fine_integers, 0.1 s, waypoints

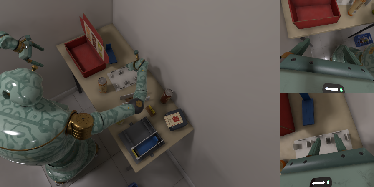R 656 -339 73, 42 42 -80, 70 -71 0, 45. L 436 191 198, 25 -58 -78, -91 -41 1, 110. Base. Camera -111 -439 1250, 43 -2 -90, 25 -96 14
65641,-33874,7267,-25713,-10485,-8455,4484,43569,19063,19751,22335,-14373,7845,11000,0,0,0

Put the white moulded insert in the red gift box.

65689,-33868,7249,-25763,-10474,-8482,4483,43513,19062,19772,22294,-14245,7789,11000,-16,55,-9
